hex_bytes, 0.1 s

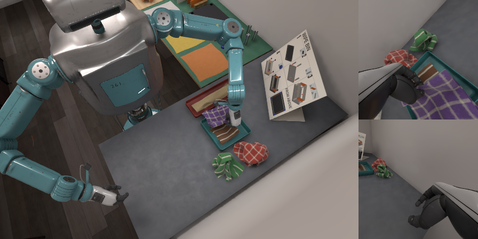R -281 859 89, 31 90 29, 80 -9 -59, 17, tips 15 25 124, 15 69 125, 7 43 75. L 208 928 441, -18 93 33, -44 -38 81, 0, tips 15 -43 122, 23 -56 124, 4 -54 124. Base. Camera 1781, -4 90 44, 100 5 0

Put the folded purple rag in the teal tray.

800800800800800800D2B80080080080080080080080080080379780A800800800FFF800800800800800800800800800800800800
